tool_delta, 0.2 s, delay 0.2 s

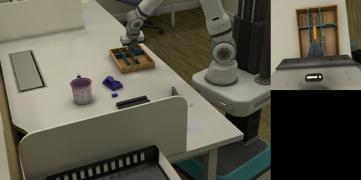R -61 792 1770, -13 91 40, 95 0 31, 7. Base. Camera 870, -2 50 87, 100 5 0

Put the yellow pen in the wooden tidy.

R498500503499500501494 B500500500
